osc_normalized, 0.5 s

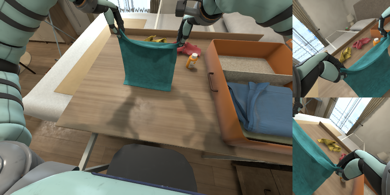R 530 -53 216, 1 14 -99, 100 9 3, 1, tips 12 34 103, 18 48 104, 4 48 104. L 529 165 237, -1 -26 -96, -99 14 -3, 1, tips 11 -32 104, 17 -46 105, 4 -46 104. Base. Head 9 49. Camera 168 12 425, 50 10 -86, 15 -99 -3

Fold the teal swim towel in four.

[0.347, -0.001, -0.298, -0.001, 0.039, 0.003, 1.00, 0.000, 0.000, 0.000, 0.000, 0.000, 0.000, 0.000, 0.000, 0.000, 0.350, -0.001, -0.294, 0.002, 0.040, -0.007, 1.00, 0.000, 0.000, 0.000, 0.000, 0.000, 0.000, 0.000, 0.000, 0.000, 0.000, 0.000, 0.000, 0.000, 0.000]
